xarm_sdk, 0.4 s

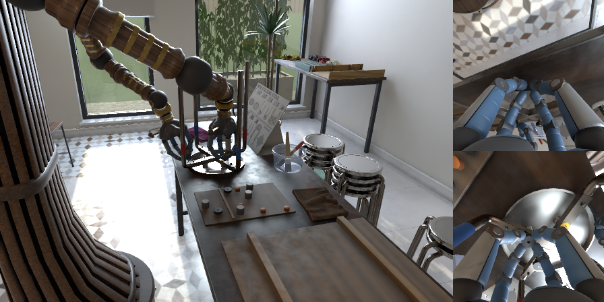R 648 104 71, -1 0 -100, -4 100 0, 25, tips 0 -22 177, 23 0 178, 1 22 178, -22 1 178. L 493 219 35, 35 -15 -92, -31 91 -27, 16, tips 0 18 179, 18 0 179, 0 -18 179, -17 0 179. Base. Camera 301 -1199 685, 24 88 -40, 96 -26 1
right.set_servo_cartesian([648.4, 103.5, 71.2, 179.8, -0.4, -177.6])
right.set_gripper_position(108)
right.move_thumb(0.0, -22.3, 177.1)
right.move_index(22.7, 0.1, 177.9)
right.move_middle(1.3, 22.3, 177.8)
right.move_ring(-21.9, 0.7, 177.5)
left.set_servo_cartesian([492.7, 218.7, 35.4, -163.7, 15.8, -156.7])
left.set_gripper_position(69)
left.move_thumb(0.0, 17.6, 178.7)
left.move_index(17.6, 0.2, 179.0)
left.move_middle(-0.1, -18.0, 179.1)
left.move_ring(-17.4, -0.1, 179.2)
base.move(0.0, 0.0, 0.0)

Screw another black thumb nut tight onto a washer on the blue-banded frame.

right.set_servo_cartesian([649.2, 103.2, 70.0, 179.7, 0.0, -223.3])
right.set_gripper_position(45)
right.move_thumb(0.0, -9.4, 169.8)
right.move_index(2.3, -1.0, 166.4)
right.move_middle(0.4, 3.2, 167.8)
right.move_ring(-1.3, 2.2, 166.5)
left.set_servo_cartesian([493.1, 218.6, 31.9, -163.8, 15.5, -156.7])
left.set_gripper_position(74)
left.move_thumb(0.0, 17.9, 179.5)
left.move_index(17.5, 0.2, 179.4)
left.move_middle(-0.7, -19.1, 179.9)
left.move_ring(-19.6, 0.4, 180.7)
base.move(-0.1, 0.0, 0.0)
